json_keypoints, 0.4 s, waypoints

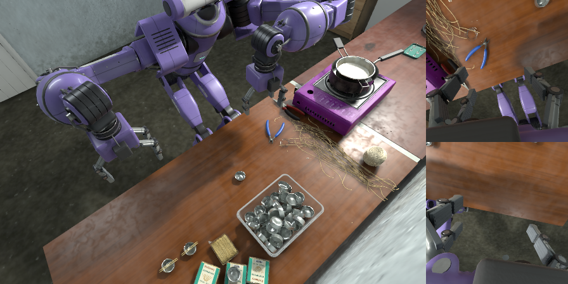R 453 -502 239, 0 0 -100, 0 -100 0, 128. L 484 -32 175, 0 0 -100, -19 -98 0, 108. Camera 891 -485 801, -51 29 -81, 60 79 -10
{"right": {"points": [452.9, -501.7, 359.4, 452.9, -427.6, 239.5, 452.9, -575.6, 239.4]}, "left": {"points": [484.1, -31.9, 295.4, 472.1, -95.0, 175.5, 496.4, 30.8, 175.3]}}

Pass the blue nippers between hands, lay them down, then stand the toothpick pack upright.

{"right": {"points": [452.8, -501.9, 359.3, 452.8, -427.9, 239.3, 452.8, -575.9, 239.3]}, "left": {"points": [483.1, 7.2, 240.2, 466.8, -23.8, 120.3, 499.6, 37.4, 120.1]}}
